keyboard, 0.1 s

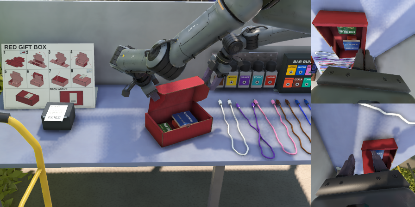R 252 825 1404, -37 93 5, 43 21 -88, 52. L 17 829 1295, 38 84 38, -39 -22 89, 8. Base. Camera 997, 1 56 83, 100 -2 0

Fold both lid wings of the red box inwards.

R> a1 L> x4
